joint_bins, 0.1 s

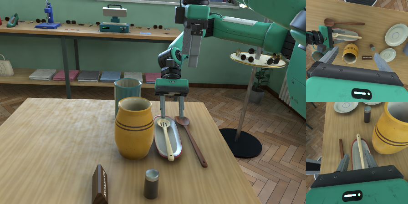R joints 94 45 -106 108 -57 39 -49, 544 -56 102, -4 72 -69, 100 5 0, 49. L joints 112 23 -85 96 111 -100 76, 531 38 325, 0 0 -100, 0 100 0, 110. Torso joints 623. Camera 638 636 474, -4 -90 -43, -100 1 6

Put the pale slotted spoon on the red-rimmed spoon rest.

132 132 131 131 130 133 129 182 128 128 128 128 128 128 128 255 128
